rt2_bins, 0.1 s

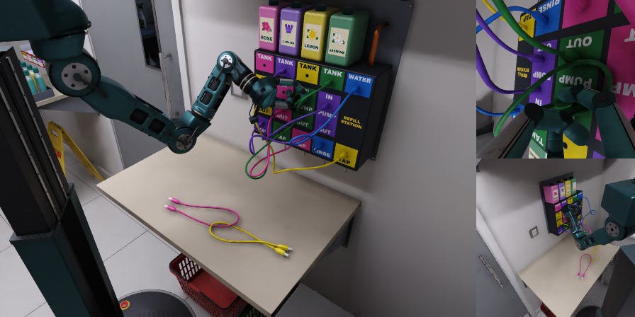R 665 69 1282, 93 -9 -35, 23 90 37, 22, tips 0 29 106, 11 6 148, -14 8 150. Base. Camera 339 -815 1713, 12 82 -56, 99 -16 -2

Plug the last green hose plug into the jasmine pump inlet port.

0 129 129 128 128 128 128 242 128 128 128 128 128 128 128 128 128 128 128 128
